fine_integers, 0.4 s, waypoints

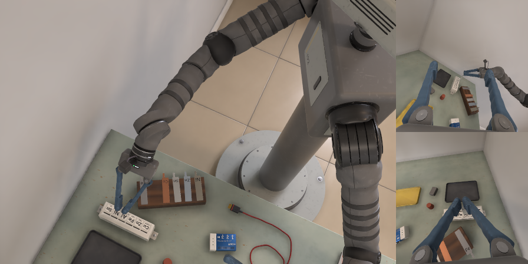R 628 335 961, 34 70 -63, 91 -41 4, 4. L 383 567 1130, 93 -36 -7, -31 -87 40, 124. Camera 507 654 2315, -6 -37 -93, -100 2 6
62757,33500,96065,-20781,-13756,-10236,426,38265,56665,112974,19817,364,17085,12400

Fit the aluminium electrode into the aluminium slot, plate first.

62913,33919,94872,-21019,-13295,-10171,0,38261,56663,112976,19809,358,17085,12400
